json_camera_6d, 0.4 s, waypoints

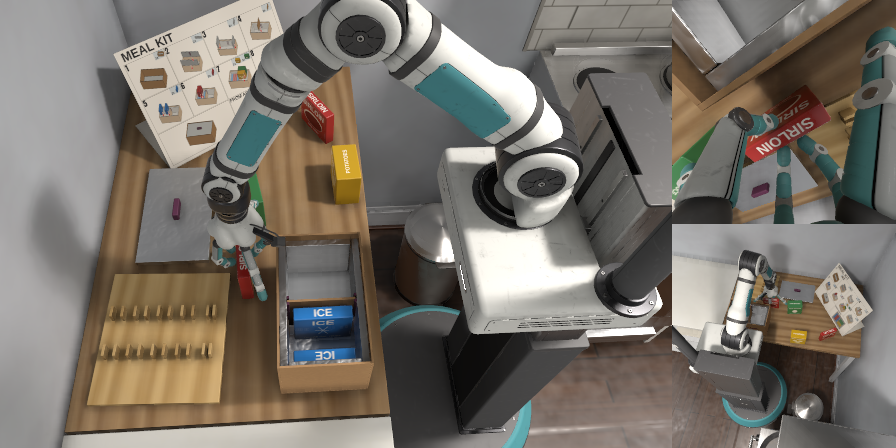R -197 60 1172, -3 55 83, -99 11 -11, 33, tips 0 -25 147, 112 -37 129, 15 21 147, -14 19 147, -112 -36 129. Base. Camera 1112, 3 -56 -83
{"arm": {"position": [-0.197, 0.060, 1.172], "rotation": [0.150, 0.825, -0.544, -0.988, 0.109, -0.107], "gripper": 0.033, "thumb": [0.000, -0.025, 0.147], "index": [0.112, -0.037, 0.129], "middle": [0.015, 0.021, 0.147], "ring": [-0.014, 0.019, 0.147], "little": [-0.112, -0.036, 0.129]}, "base": [0.000, 0.000, 0.000]}

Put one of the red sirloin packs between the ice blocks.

{"arm": {"position": [-0.197, 0.060, 1.172], "rotation": [0.150, 0.825, -0.544, -0.988, 0.108, -0.108], "gripper": 0.012, "thumb": [0.000, -0.022, 0.146], "index": [0.112, -0.037, 0.130], "middle": [0.010, 0.014, 0.147], "ring": [-0.013, 0.017, 0.147], "little": [-0.112, -0.036, 0.129]}, "base": [0.000, 0.000, 0.000]}
